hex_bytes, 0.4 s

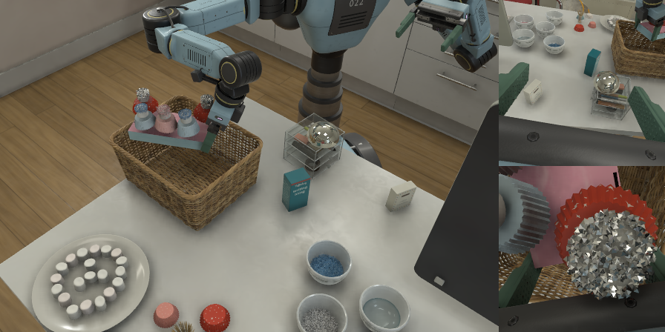R -93 726 832, -35 93 7, 23 1 97, 92. L 425 567 1007, -63 34 -70, -72 8 69, 110. Camera 913, 0 71 70, 100 0 0

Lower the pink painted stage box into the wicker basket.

800800800800800800325800800800800800800000
